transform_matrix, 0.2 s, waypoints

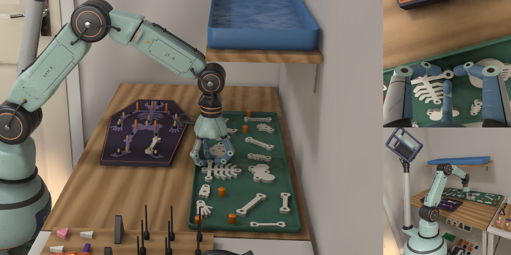R 538 -24 8, 0 0 -100, 72 70 0, 26, tips 0 -21 133, 19 11 132, -17 11 131. Base. Camera 564 -1535 745, -5 92 -38, 100 5 1
matrix: -0.695 0.719 -0.003 0.538 0.719 0.695 0.001 -0.024 0.003 -0.002 -1.000 0.008; gripper: 0.026; thumb: 0.000 -0.021 0.133; index: 0.019 0.011 0.132; middle: -0.017 0.011 0.131
base: 0.000 0.000 0.000

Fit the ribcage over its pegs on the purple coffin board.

matrix: -0.694 0.720 -0.005 0.547 0.720 0.694 0.001 -0.047 0.005 -0.003 -1.000 0.002; gripper: 0.027; thumb: 0.000 -0.022 0.133; middle: -0.020 0.010 0.134
